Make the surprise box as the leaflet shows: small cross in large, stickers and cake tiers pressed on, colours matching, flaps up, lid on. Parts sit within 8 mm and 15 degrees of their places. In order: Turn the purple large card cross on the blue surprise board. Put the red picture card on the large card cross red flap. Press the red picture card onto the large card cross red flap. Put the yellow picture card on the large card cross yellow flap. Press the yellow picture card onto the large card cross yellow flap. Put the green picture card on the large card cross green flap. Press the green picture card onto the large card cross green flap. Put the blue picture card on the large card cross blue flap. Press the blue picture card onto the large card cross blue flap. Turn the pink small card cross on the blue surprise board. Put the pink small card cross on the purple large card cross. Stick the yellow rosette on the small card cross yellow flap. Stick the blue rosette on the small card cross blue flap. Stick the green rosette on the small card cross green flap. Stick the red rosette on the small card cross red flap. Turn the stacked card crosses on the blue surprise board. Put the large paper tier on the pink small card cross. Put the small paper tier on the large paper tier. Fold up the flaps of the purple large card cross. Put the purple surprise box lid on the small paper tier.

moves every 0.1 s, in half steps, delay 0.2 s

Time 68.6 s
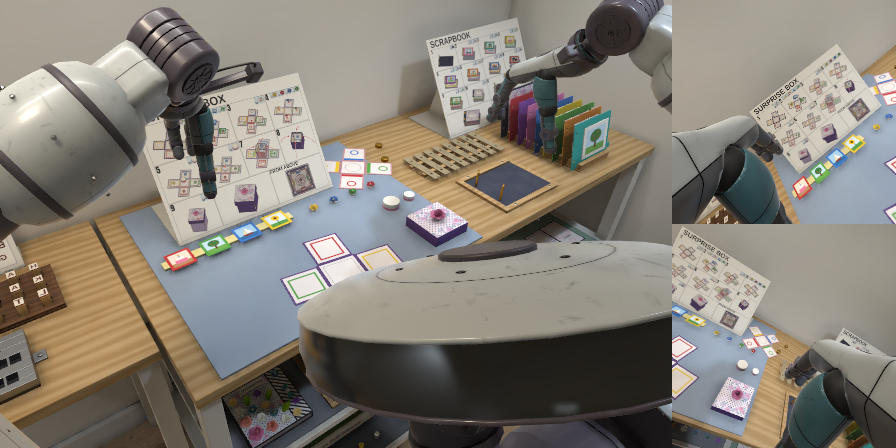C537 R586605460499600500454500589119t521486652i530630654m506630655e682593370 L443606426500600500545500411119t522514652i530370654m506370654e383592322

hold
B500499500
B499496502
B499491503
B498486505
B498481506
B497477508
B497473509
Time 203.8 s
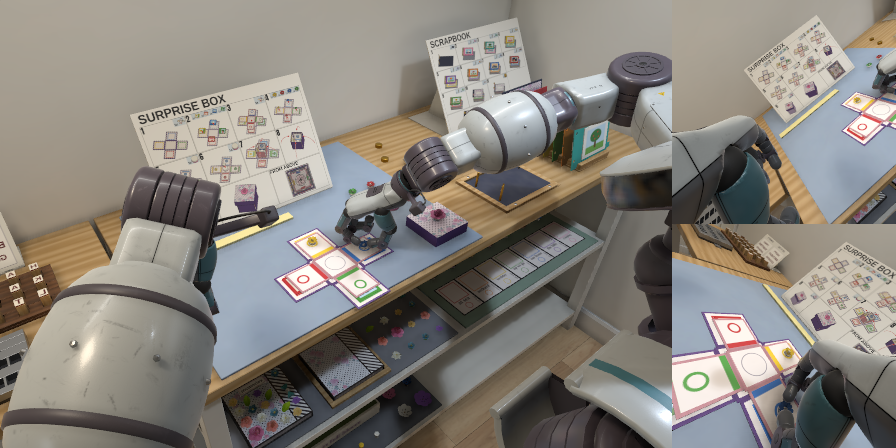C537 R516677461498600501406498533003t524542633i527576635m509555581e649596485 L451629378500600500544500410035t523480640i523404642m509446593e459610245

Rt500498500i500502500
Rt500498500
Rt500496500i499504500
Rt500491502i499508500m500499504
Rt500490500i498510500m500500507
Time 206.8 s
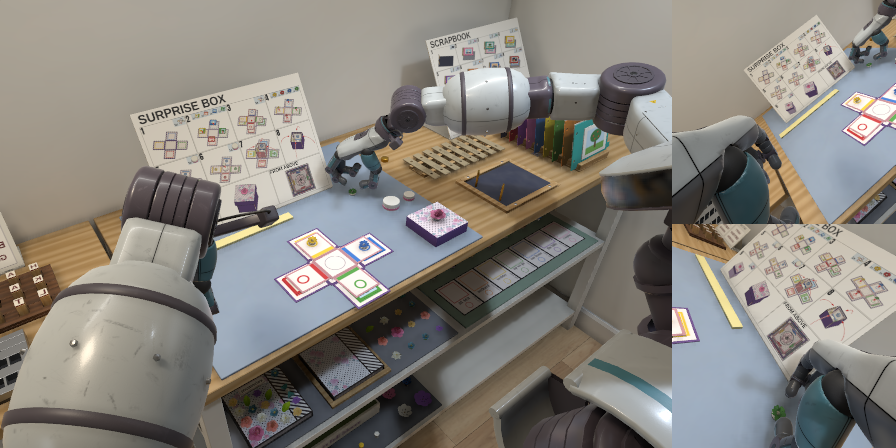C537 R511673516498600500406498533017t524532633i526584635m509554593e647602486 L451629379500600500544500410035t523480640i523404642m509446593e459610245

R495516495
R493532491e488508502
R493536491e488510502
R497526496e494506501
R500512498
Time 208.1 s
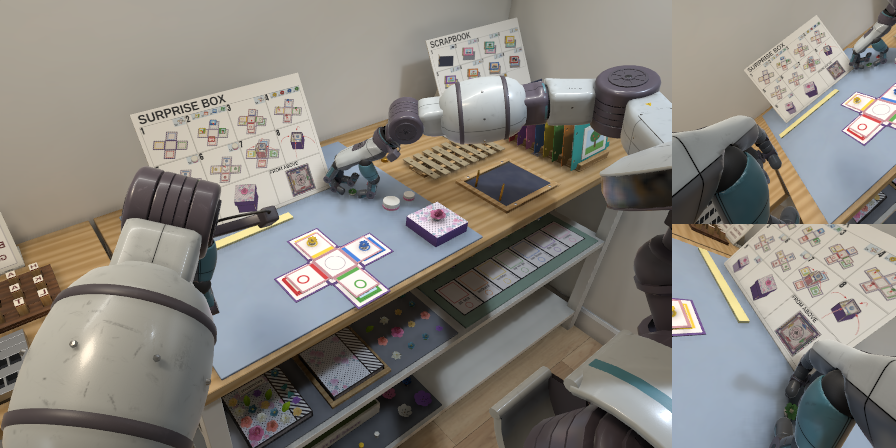C537 R510680514498600501406498533017t524532633i526584635m509554593e646603486 L451629378500600500544500410035t523480640i523404642m509446593e459610245

R500494500i501495500
Ri501495500
Rt500501500i501495500
Rt500501500i500495500
Rt500502500i500495500
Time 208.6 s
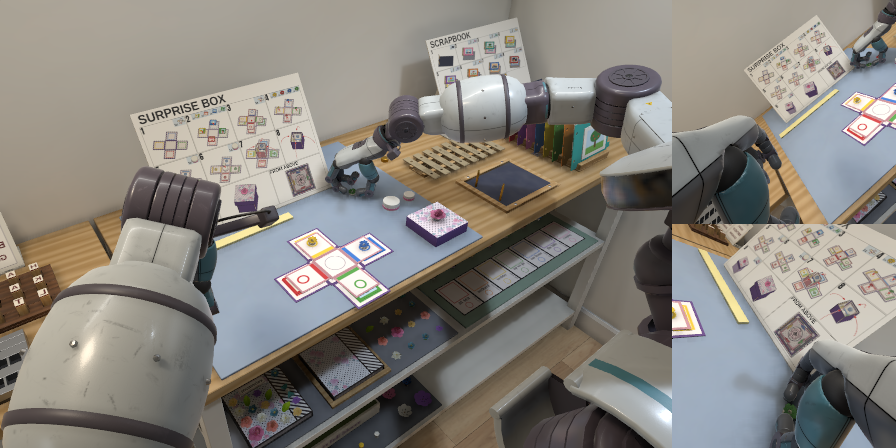C537 R510679514498600501406498533008t524537633i527577635m509554593e646603486 L451629378500600500544500410035t523480640i523404642m509446593e459610245

Rt500503500i500495500
Rt500504500i500501500
Rt500504500i500501500
Rt500500499i500498499
Rt500501499i500495499m500500497
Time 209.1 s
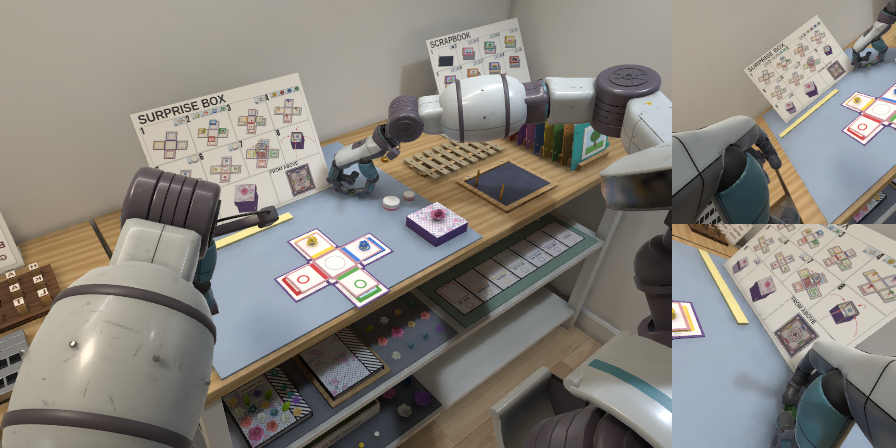C537 R510678514498600501406498533003t524540633i527573635m509554593e646603486 L451629378500600500544500410035t523480640i523404642m509446593e459610245

Rt500501499i501495498m500499496
Rt500502499i501495498
Rm500500496
Rm500500496
Rm500500496
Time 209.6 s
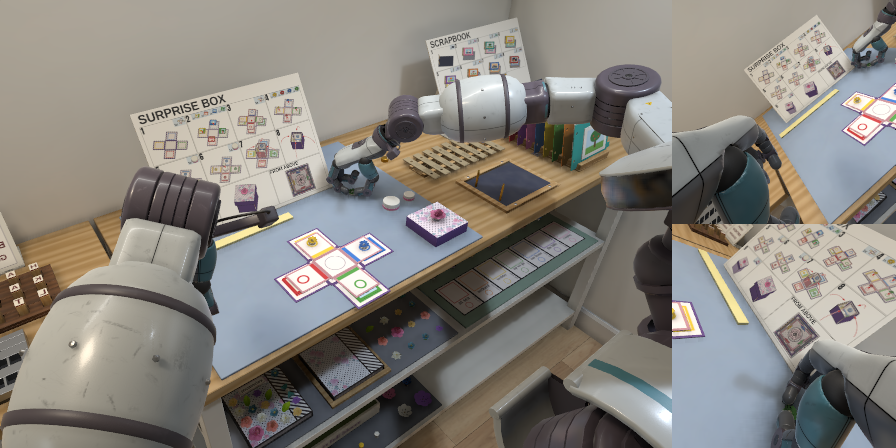C537 R510678514498600501406498533002t524540633i527573636m509554590e646603486 L451629378500600500544500410035t523480640i523404642m509446593e458610245

R500490500m500500496
R502472500
R500454488t500503499m500500497
R501442462t500502500i500497499m500501498e510468497
R500452429i500498499m500501500e511460494 Le500500500
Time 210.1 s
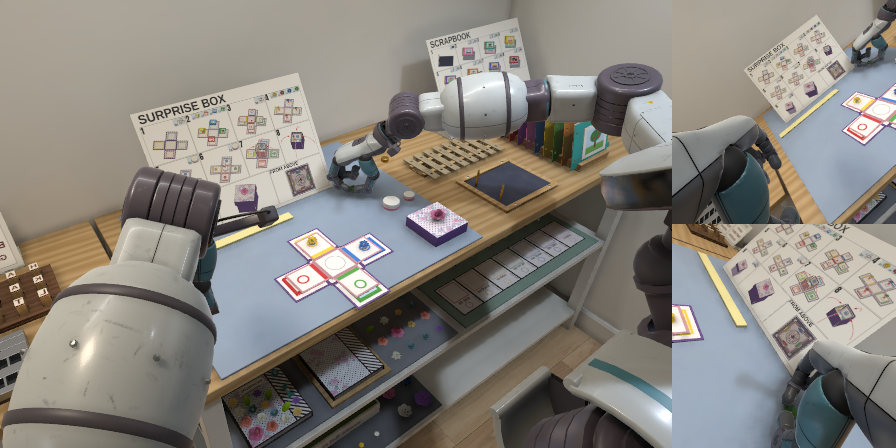C537 R510675514498600500406498533002t524540633i527572635m509554584e646602486 L451629379500600500544500410035t523480640i523404642m509446593e459610245

R500474401m500500502e511466494
R500488385e507472495
R503504378e504484497
R502502381i500497499e497482496 Le500500500
R500498381t501503499e492484497
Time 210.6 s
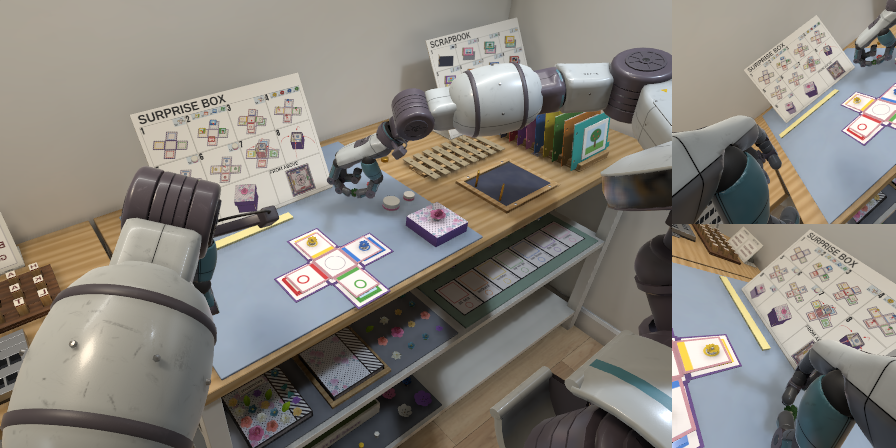C537 R511667493498600501406498533002t524540633i527571635m509554584e649594485 L451629378500600500544500410035t523480640i523404642m509446593e458610245

R501502379t501504499i501496499m500501499e486488498
R499496377m500501498e477486497
R501500377i501496498m500501497e469484496
R501500379e465488497
R500498381e459484496
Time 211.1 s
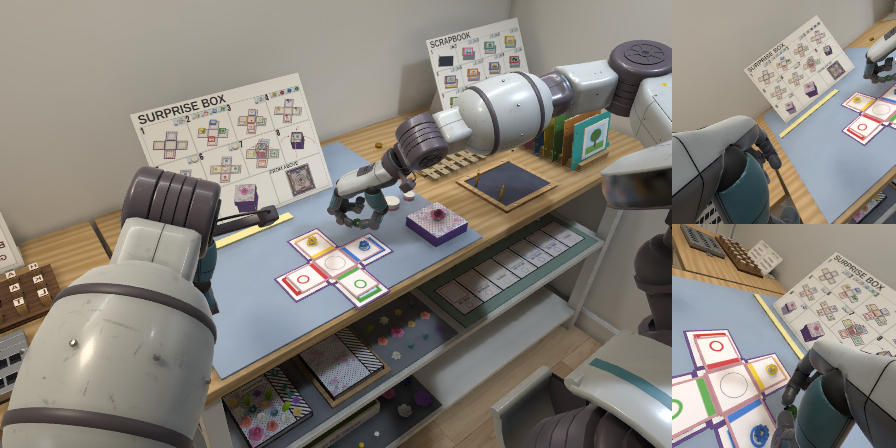C537 R511667462498600501406498533002t524541633i527571636m509555583e647590484 L451629378500600500544500410035t523480640i523404642m509446593e459610245

R501500379e451488495
R500508395500500500500e449494495
R500528425e458514500
R500532460e474516502
R502522484e486510500
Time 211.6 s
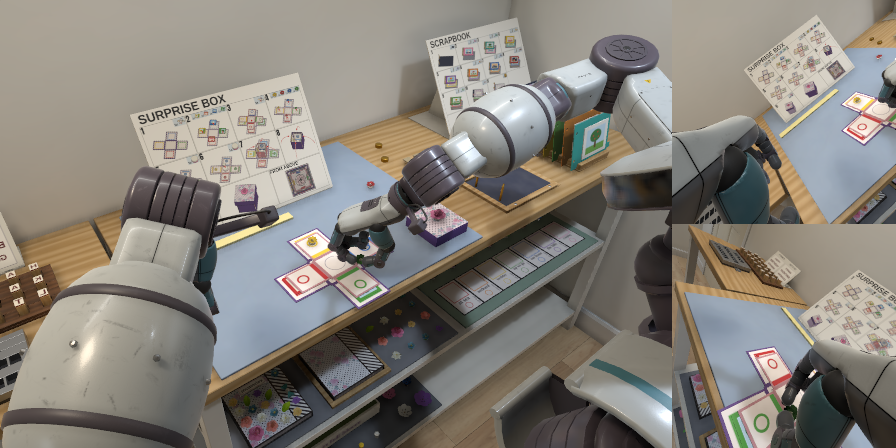C537 R512668434498600501406498533002t524541634i527571636m509555581e636588483 L451629378500600500544500410035t523480640i523404642m509446593e458610245

hold
Rt500502499i500498499m500500501
R500500500m500499502
R498502502m500499503
R501512508t500503499
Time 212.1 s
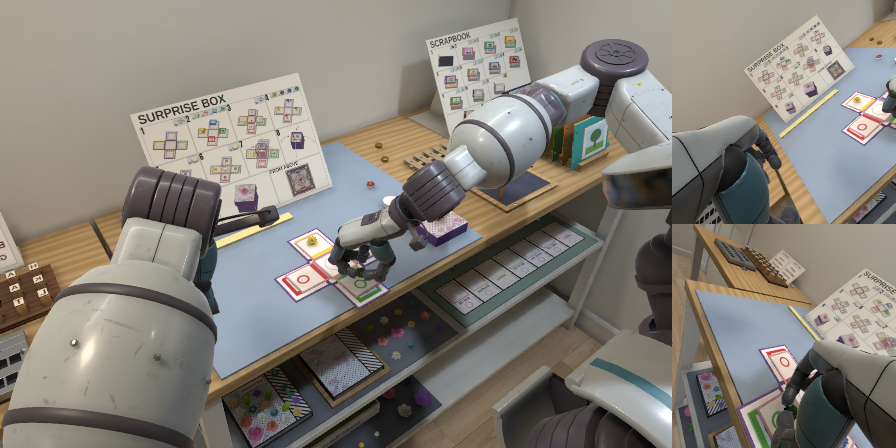C537 R512672430499600501406498533002t524541634i527571636m509555582e632590483 L451629378500600500544500410035t523480640i523404642m509446593e459610245

R506522511
R506524511
R503520506
R500518500
R500518498
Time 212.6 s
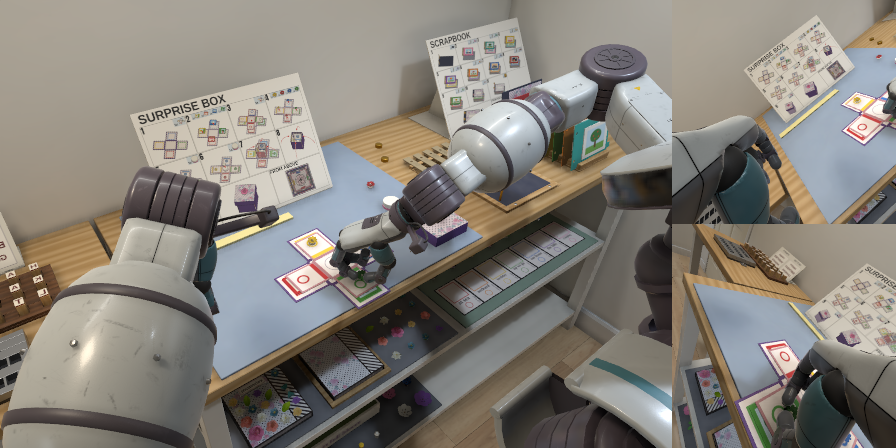C537 R513676432499600501406499533002t524541634i527571636m509554584e633592483 L451629379500600500544500410035t523480640i523404642m509446593e459610245

hold
hold
R500508502
Ri501497499m500500501
hold
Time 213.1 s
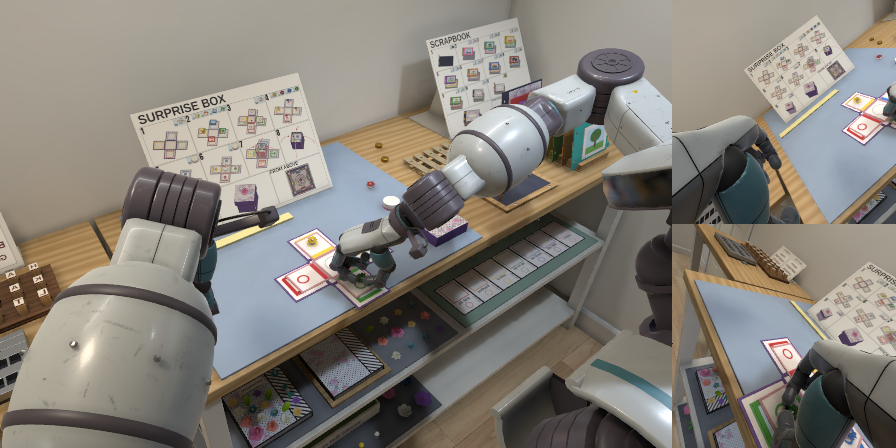C537 R513678432499600501406498533001t524541633i527571635m509554584e633594484 L451629378500600500544500410035t523480640i523404642m509446593e459610245

Ri501496499m500500499
Rt501503499m500501498
Rt500503499i500497499m500501497
Rt500503499i500498499
Rt499500501i499500501m499499510
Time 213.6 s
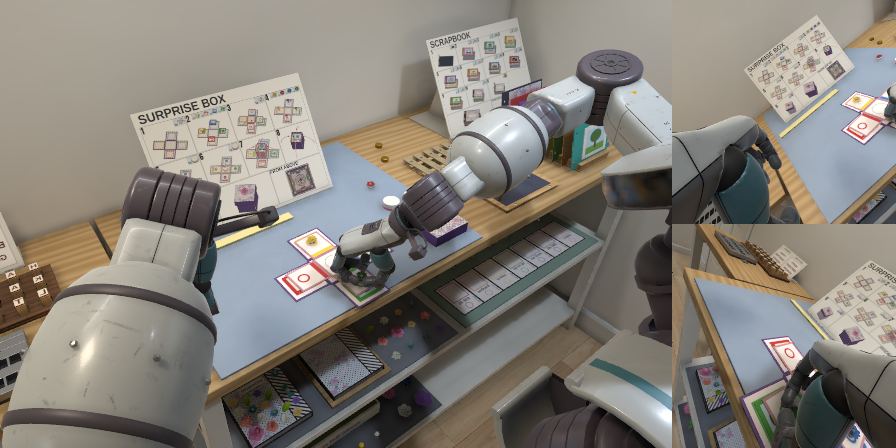C537 R513679432499600501406499533000t525543632i528567634m509555583e633595484 L451629379500600500544500410035t523480640i523404642m509446593e459610245

Rt500503501i500498501
Rt500504501
hold
Rt500504500i500499500
R500502500t500500499
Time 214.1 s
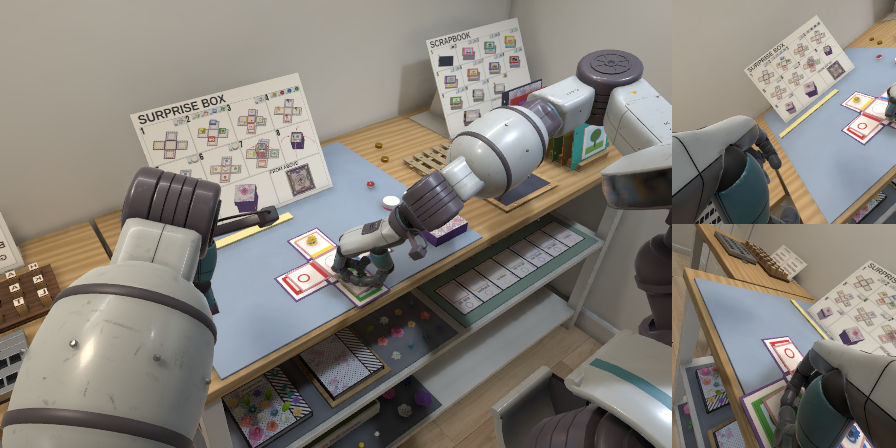C537 R513679432499600501406498533000t524547633i528566635m508554592e633595484 L451629378500600500544500410035t523480640i523404642m509446593e459610245

Rt500501499i500498499m500500498
Rt500501499i500497499m501500496
hold
Rm500500496
Rm500500497
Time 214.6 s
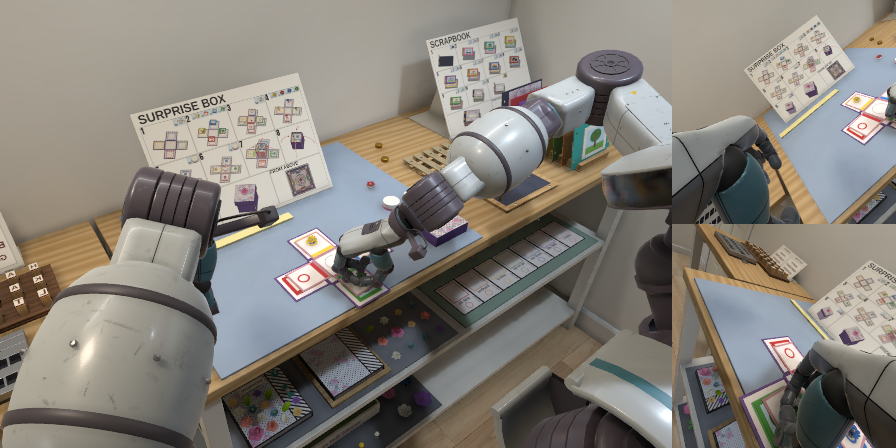C537 R513679432499600501406498533000t524548633i528565635m509554590e633595484 L451629378500600500544500410035t523480640i523404642m509446593e459610245

R500500500i500499500
Rt500495501i499506500m500500501
Rt500488500i498516500m500499504
Rt500484500m500500506
Rt500487500i498514500m500500504
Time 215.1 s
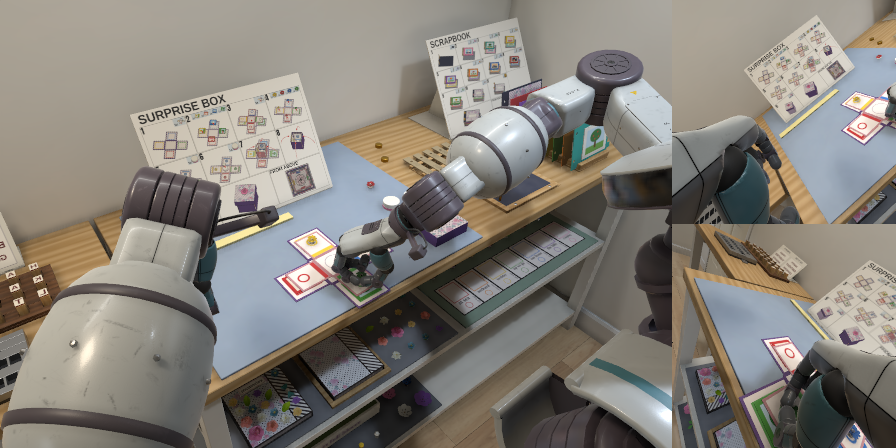C537 R513679432499600501406499533000t524546633i528567635m509554587e633595484 L451629378500600500544500410035t523480640i523404642m509446593e459610245

Ri499511500m500501503
Ri499510500
Ri499507500
hold
Ri500501500
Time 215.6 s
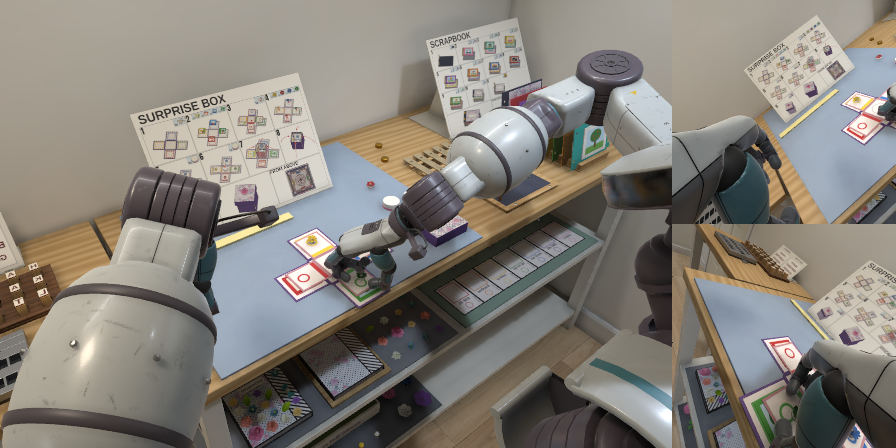C537 R513679432499600501406498533020t524531633i525588635m509554593e633595484 L451629378500600500544500410035t523480640i523404642m509446593e459610245

Ri500499500
Ri500498500
Ri500497500
R500498500t500499500i500501500
R500486502t500502500i500497500
R501466506t500499500i500499500
R502462518t501504499i501495499m500500498
R504472532t500501500i500499500m499500500
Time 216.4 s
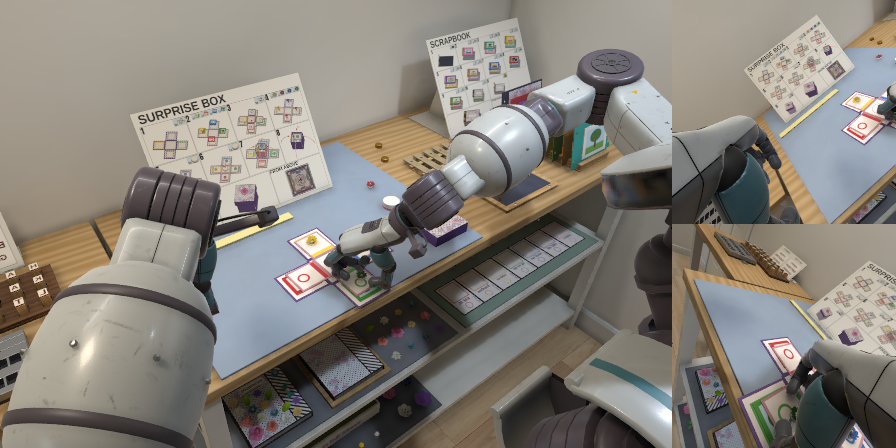C537 R513677433499600501406498533020t524531633i525588635m509555593e633595484 L451629379500600500544500410035t523480640i523404642m509446593e459610245

R504490530i500499500
R502496516t500505499i500495499m500500498
Rt500499500i500499501m501500500e502496500
R500500500t500501500i500498500
Rt500498501i500502501m500500502
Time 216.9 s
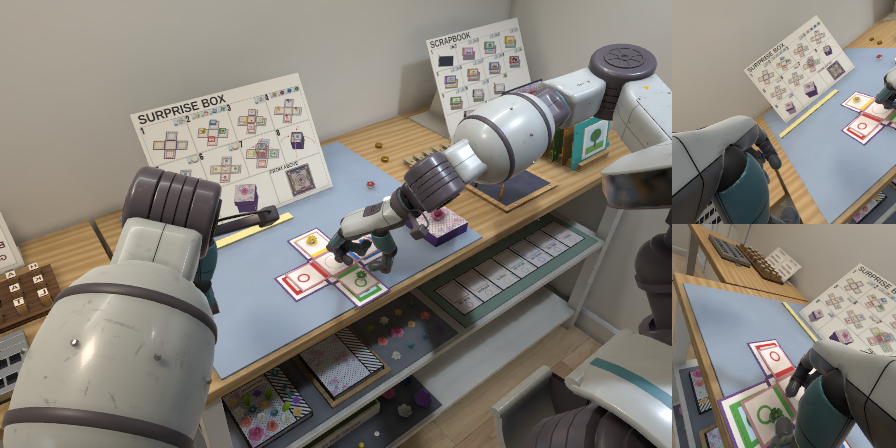C537 R513672438498600501406498533014t524534633i526583634m508555591e637592484 L451629379500600500544500410035t523480640i523404642m509446593e459610245

R500506500
R500520498t500499500
R499534494e490516503
R499534494e492518503
R500524498e496514503
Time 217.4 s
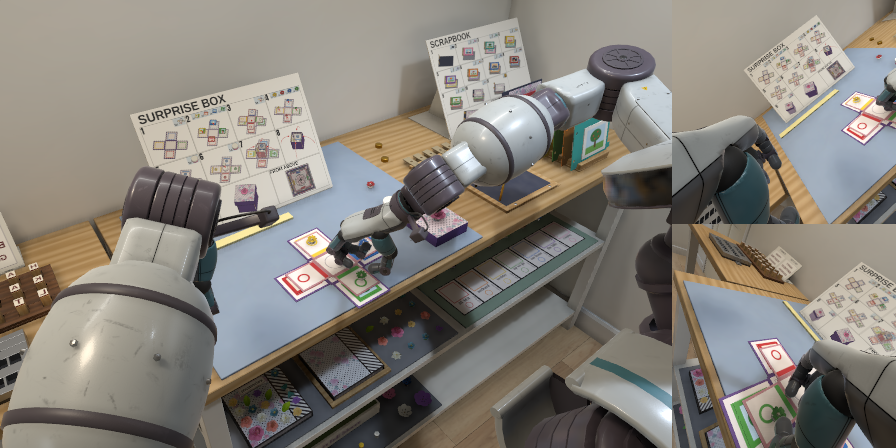C537 R513675437499600501406499533016t524533633i526584635m509554593e637593484 L451629378500600500544500410035t523480640i523404642m509446593e459609245

R500512500e500506502
hold
hold
hold
hold
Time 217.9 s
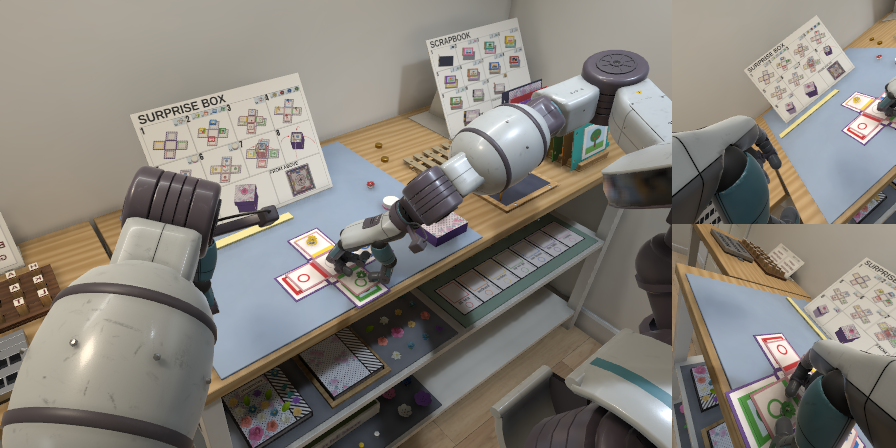C537 R513679437498600501406498533016t524533633i526584635m509554593e636595484 L451629378500600500544500410035t523480640i523404642m509446593e459609245

R500496500t500502500i500498500
R500492500t500505500i500495500
hold
Ri501495500
Ri501495500
Rt500501500i501495500
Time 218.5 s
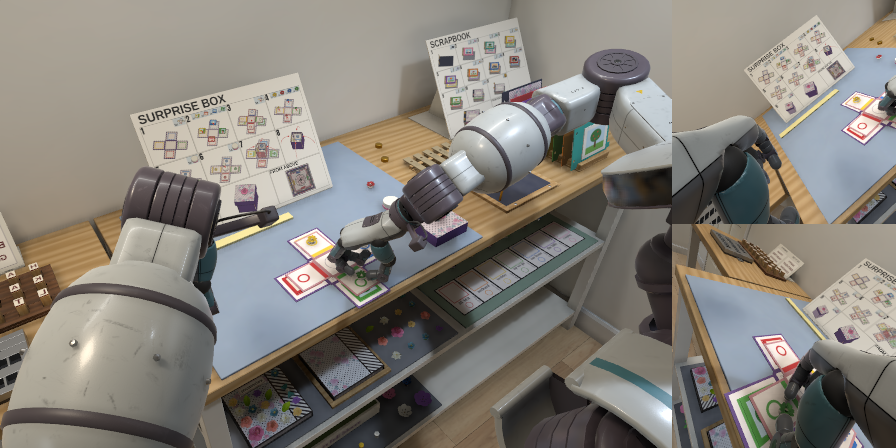C537 R513678437499600501406498533010t524537633i526580635m509554593e636595484 L451629378500600500544500410035t523480640i523404642m509446593e459609245

Rt500501500i500495500
Rt500502500i500495500
Rt499500500i500501500
R500500500t500501499i500499499m500500499
Rt500502499i500498499m500499496
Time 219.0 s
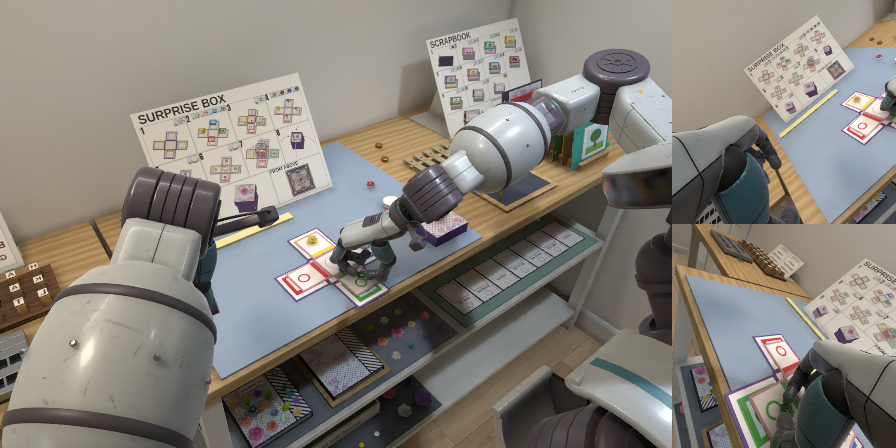C537 R513678437499600501406498533005t524538633i527574636m509554593e636595484 L451629378500600500544500410035t523480640i523404642m509446593e459609245

hold
Rm500500496
Rm500500496
hold
hold
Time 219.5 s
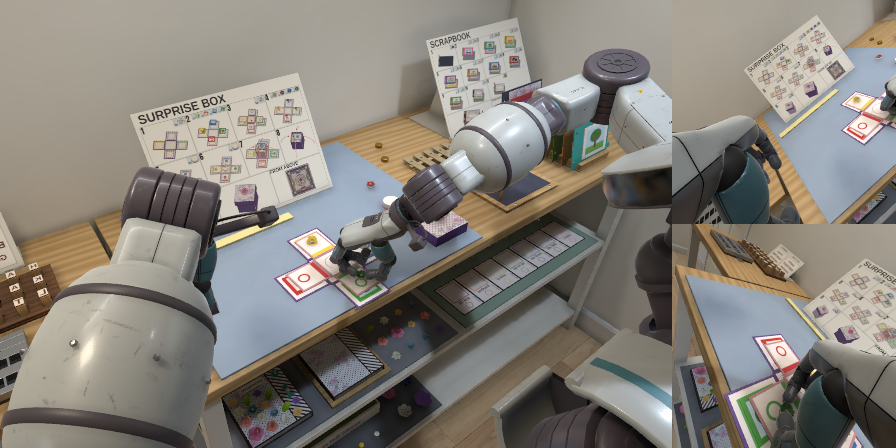C537 R513678437499600501406498533005t524539633i527574635m509554589e636595484 L451629378500600500544500410035t523480640i523404642m509446593e459609245

Rm500501499
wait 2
R499492496
R499484492
R500484484
R499492480
R498498484
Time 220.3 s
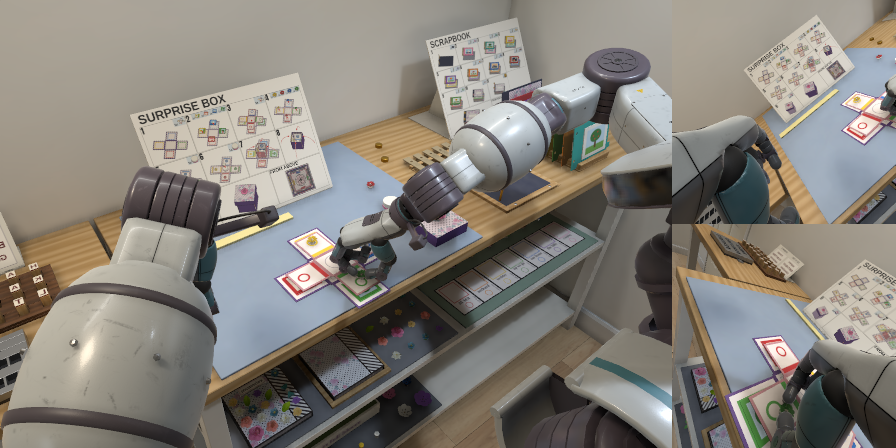C537 R513676436499600501406498533005t524539633i527574635m509555586e636594484 L451629379500600500544500410035t523480640i523404642m509446593e459609245

hold
hold
hold
hold
Lt505498501i500495501m500500501
Lt535481502i501479503m499500518
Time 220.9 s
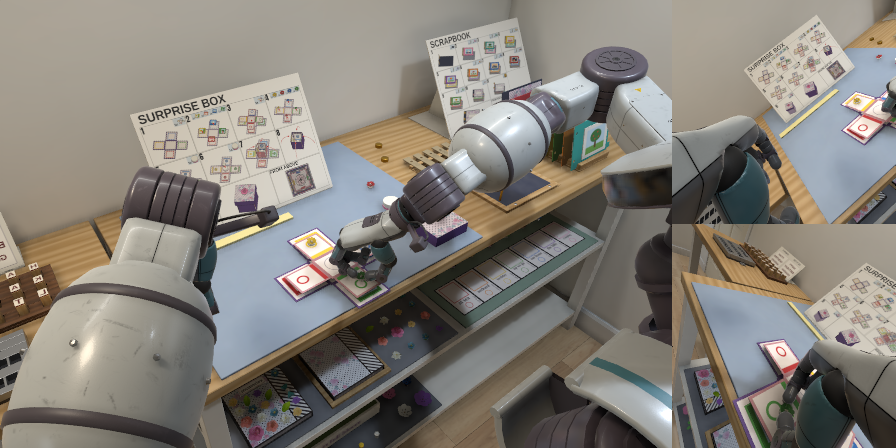C537 R513675433499600501406498533005t524539633i527574635m509555586e634594484 L451629379500600500544500410035t523480640i523404642m509446593e459609245

Lt559457492i504450499m497464555
Lt561433473i507432482m497400553
Lt531422457i510448479m499375516
Lt496431456i511474484m501406482
Lt480456473i508490490
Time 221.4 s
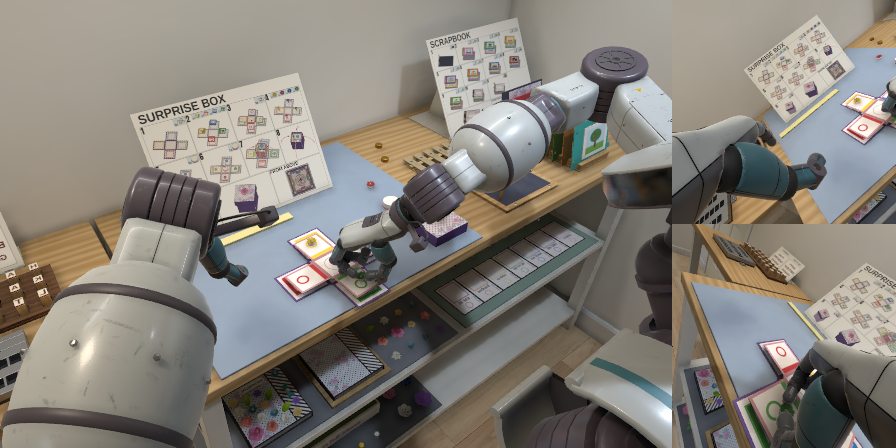C537 R513675433499600501406498533005t524539633i527574635m509555586e634594484 L451629379500600500544500410047t591430627i528342636m505382657e459609245

Lt489484489i503499500m500491493
Lt493506507i493525521m499525515
Lt491526516i489568536m499583519
Lt477542516i490600527m501618480
Lt463552504i497586509m503595446
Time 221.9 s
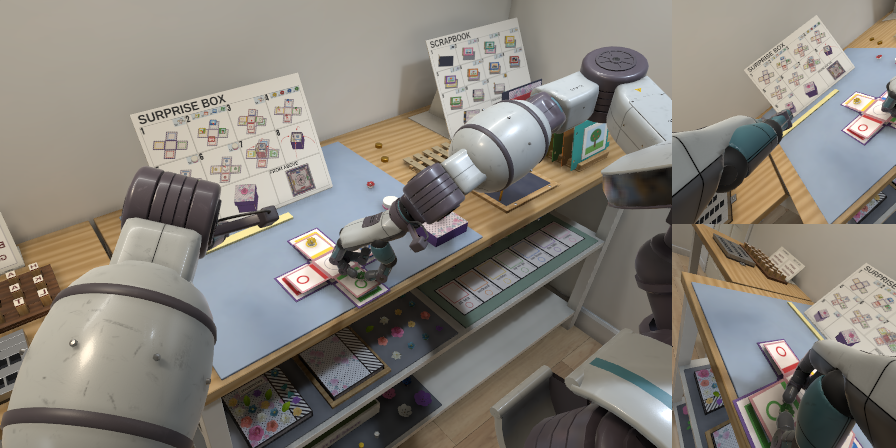C537 R513675433499600501406498533005t524539633i527574635m509555586e634594484 L451629378500600500544500410023t578379597i532340637m506333643e459609245

Lt463547494i500550496m502545445
Lt475528493i501518496
Lt487514496i500505498m501501491
Lt493503495i500502499
R502502502500502500500 L503506510504508501500t497501497i500502499
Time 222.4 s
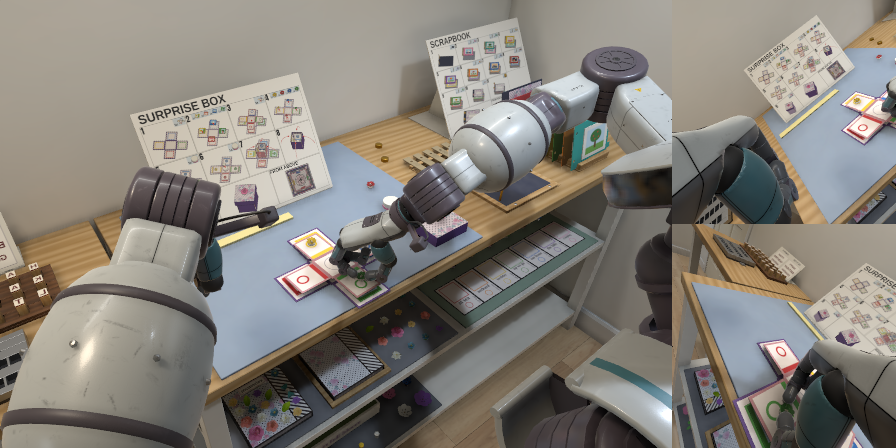C537 R513675433499600501406498533005t524539633i527574635m509555586e634594484 L451629378500600500544500410000t534444605i525436655m508446595e459609245

R503504506500506500500t500502500i500497499 L508514529513524506500t498501497i500501500
R503510508 L515526546523540509500
R501514506500504500500e498502502 L516532560531550508500
R501512504 L517538566537556505500
L518538570539558503500
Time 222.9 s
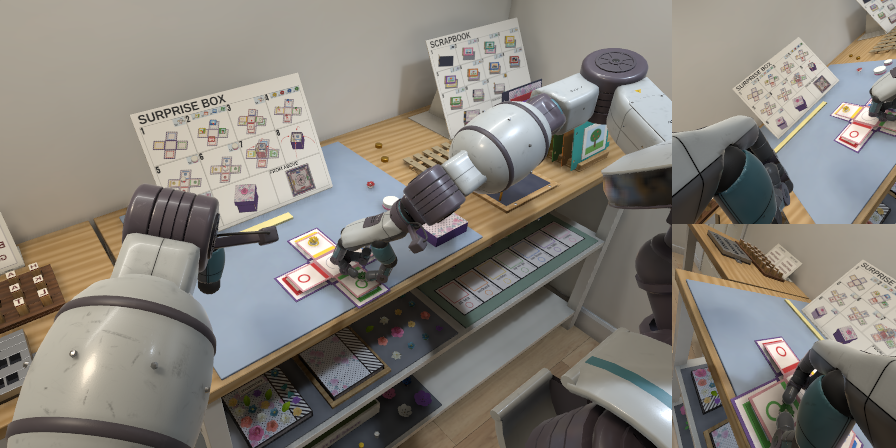C537 R513676434499600501407498536005t524539633i527573635m509555586e634594484 L452631384497600508530508405000t530445600i526439654m509445593e459611244

L515536567538556499500
R500502500 L513532561534550495500
L510532557531546494500
L508532557529544492500
L508532557529544488500
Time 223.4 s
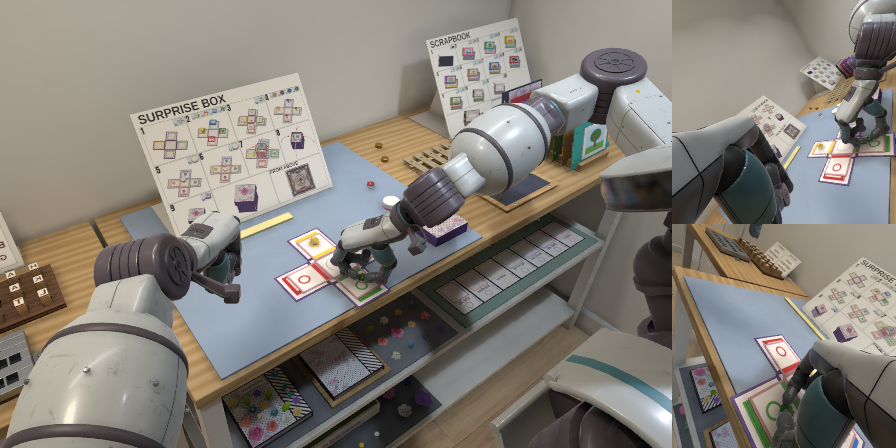C537 R513677435499600501407498536005t524539633i527573636m509555586e634594484 L457641403508592538481539410000t529446600i526440654m509445593e458613246

L508528555527542488500
L511526547521534489500
L511522539515524490500
L513522533511520492500
L511520533511520492500
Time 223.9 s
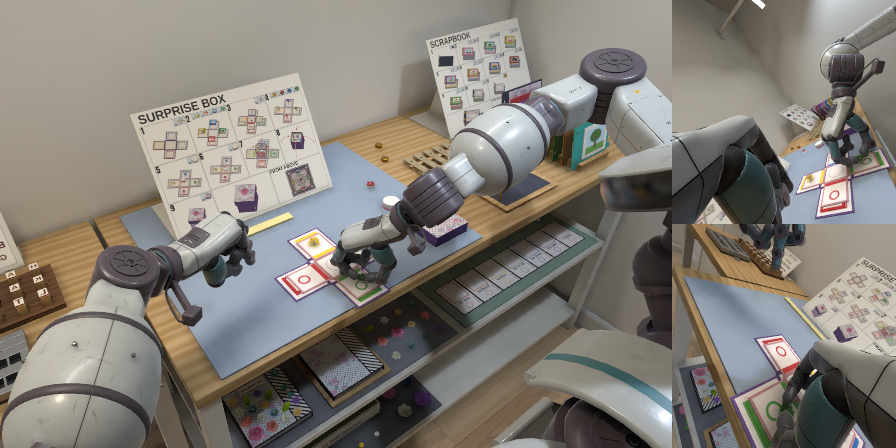C537 R513677435499600501407499536005t524539633i527573636m509555586e634594484 L460647416530581550458558431000t529446600i526440654m509445593e451616261

L513524537511522492500e484536559
L525536547511522490500e485560569
L540548557511522490500e489580578
L555558561507518493500e495588577
L565560560503510495500e503588562
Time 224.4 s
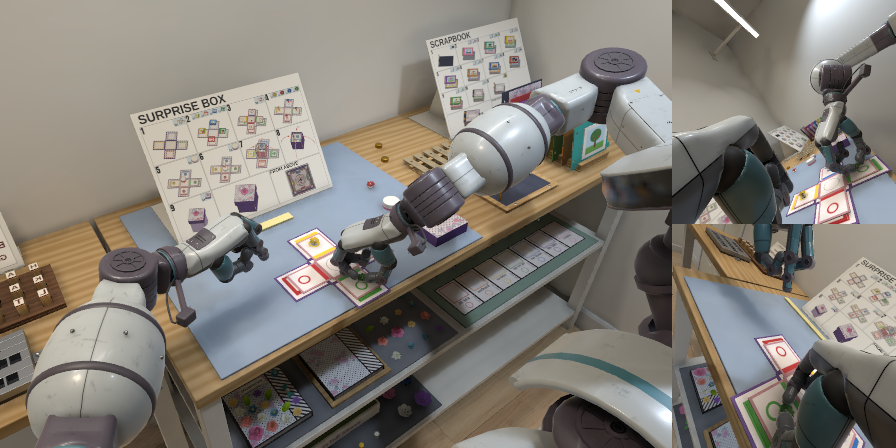C537 R513677434499600501407498536005t524539633i527573636m509555586e634594484 L466654426545573551451568445000t529446600i526440654m509445593e447623275

L568562553e509586547
L565560547502500500500e514584540
L549554536e516576528
L529546522e517562518
L512536511e513544508
